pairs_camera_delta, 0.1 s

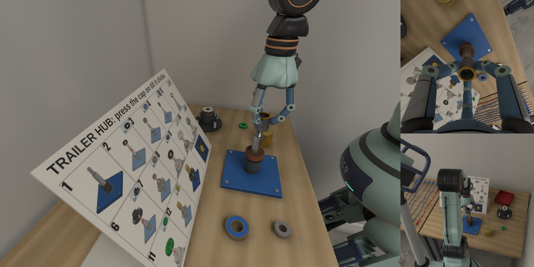R 157 -39 467, -2 82 57, 20 56 -81, 28, tips 0 -22 147, 19 11 146, -19 12 147. Base. Camera 418, 1 -83 -56

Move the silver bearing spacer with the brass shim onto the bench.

position x=-1 y=-24 z=-13 rotation rx=-0.1 ry=+0.1 rz=-0.1 grip=-15 thumb thumb_x=+0 thumb_y=+14 thumb_z=-7 index index_x=-16 index_y=-9 index_z=-9 middle middle_x=+18 middle_y=-13 middle_z=-10 | base forward=+0 left=+0 turn_left=+0.0
